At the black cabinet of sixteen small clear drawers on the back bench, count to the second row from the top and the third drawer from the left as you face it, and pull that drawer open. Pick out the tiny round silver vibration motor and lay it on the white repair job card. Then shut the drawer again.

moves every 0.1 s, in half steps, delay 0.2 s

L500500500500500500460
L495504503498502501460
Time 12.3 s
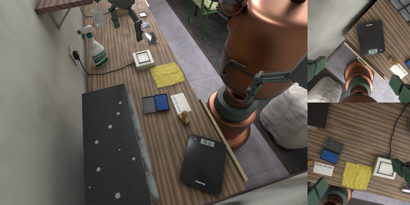C556 R465603406500600500429500570138e550552384 L566589292500600500429500570138e650543302

L485510507498502504460
L465522515497506507460
R501498502 L442534524495510510460
L421548532492516514460
L407556539489518516463e461510505
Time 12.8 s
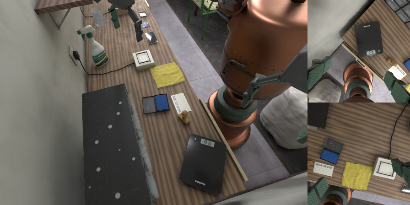C556 R465603406500600500429500570138e550552384 L559593295496600498432499573105e648544302

L400560541488518519500e455512507
L398562540488518519500e453514508
L398562540489520521500e452520506
R500500500 L398562540489520521500e450522507
L398564540488520522500e449524508
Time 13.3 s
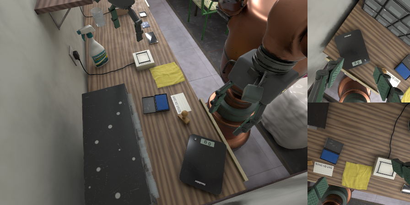C556 R465603406500600500429500570138e550552384 L538606303483598491443497582073e636547304

L398562540488520522500e445526510
L398562540488520522500e444528511
L398562540489518521500e441532515
L397562536489518521500
L396564529489520521500
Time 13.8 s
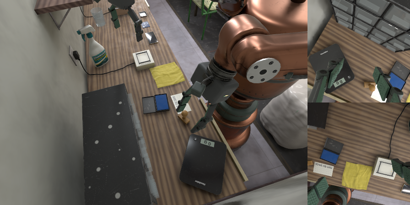C556 R465603406500600500429500570138e550552384 L515620312467593486456497590073e623553307

L397560517489520521500
L404556505489518521500
L422544496492514517500
L445530492493510511500
L469514491495504508500
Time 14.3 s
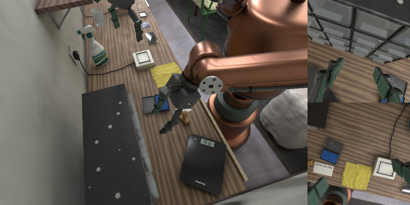C556 R464603406500600500429500570138e550552384 L493634316452587486469499595073e610564310

L487506494
L496500498499500503500
hold
hold
L500500500
L494504499
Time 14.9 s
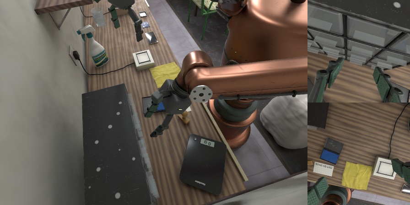C556 R465603406500600500429500570138e550552384 L489636315449585485471500596073e608567310

L483510496
L470520493500502500500
L460526489
L463520490
L470510493
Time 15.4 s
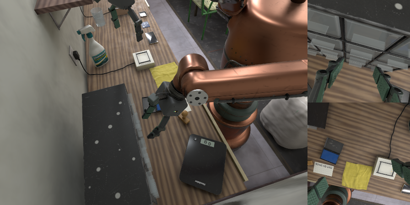C556 R464603406500600500429500570138e550552384 L484639313450585486472500596073e604572312

L483502496
hold
hold
hold
hold
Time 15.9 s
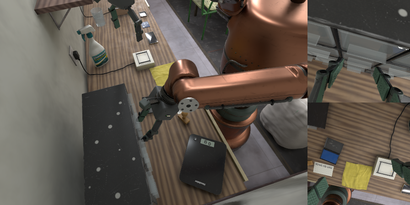C556 R465603406500600500429500570138e550552384 L481640312449585485472500596073e600575314

hold
hold
L500498500500500500479
hold
hold
L501500502
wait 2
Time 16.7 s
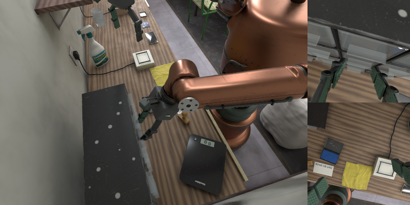C556 R465603406500600500429500570138e550552384 L480640312449585485472500596056e600575314

L501500502
hold
L505500504
L512500504
L527500509
L544500515e534462483
L564500519e546454476
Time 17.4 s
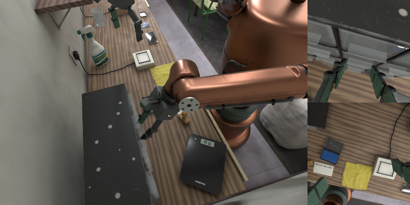C556 R464603406500600500429500570138e550552384 L482640313449585485472500596056e602574312

L579500524e558444476
L590500527e563448473
L592500527e566446478
L584500525e557458481
L569498521
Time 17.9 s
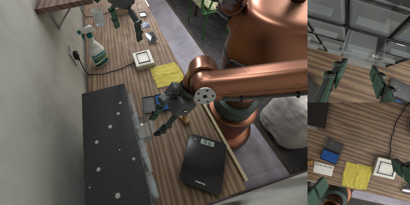C556 R465603406500600500429500570138e550552384 L499640318448584485472500596056e615561307

L550500516
L533500512
L521500508
hold
hold
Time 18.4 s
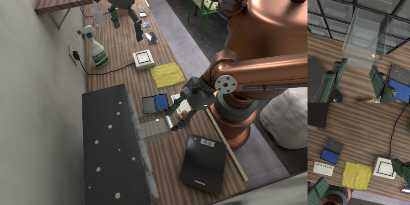C556 R465603406500600500429500570138e550552384 L510640321449585485472500596056e623556305

hold
hold
L503498501500500500500
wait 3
R505500490500496500460 L503498501500500500513
R511502477500492500460
R521506450500482500460
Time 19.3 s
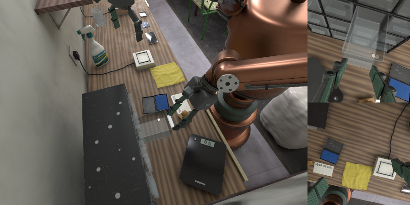C556 R464603406500600500429500570138e550552384 L511640321449584485472500596056e623556305

R529508425500474500460 L502498499
R536512402499466498460e545512474 L511500503
R541514392499462498460e546510476 L526500508
R544514385499458498460e546512476 L548498505
R544514385499458498460e542516476 L564496498
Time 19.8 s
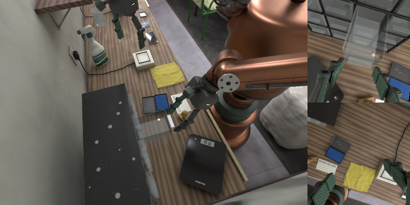C556 R470605391501600500418500557101e558555379 L512640321449585485472500596069e624555305

R544514385499458498465e538518478 L566492471
R543514384499458498500e533518482 L558490450501502497500
R543516384499458498500e527518483 L542490446
R543518384499458498500e521518485 L526492458
R541524388499460498500 L512494478
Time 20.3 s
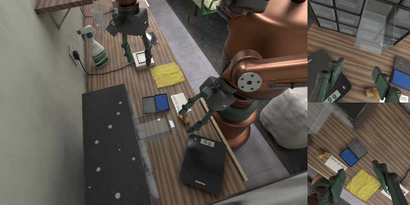C556 R479608365502600501404501527056e566559374 L525639316449585485473500596069e637553299

R539530389496460498500
R537536390496460498500
R536542391496460498500
R532544400499462498500
R528544412499466498500
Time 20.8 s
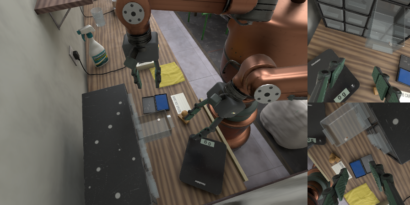C556 R488615339503600501400503495053e568565371 L527638312449585486473500596069e639553298

R521534435497474499500e489516493
R513524457497482499500
R506510480
hold
hold
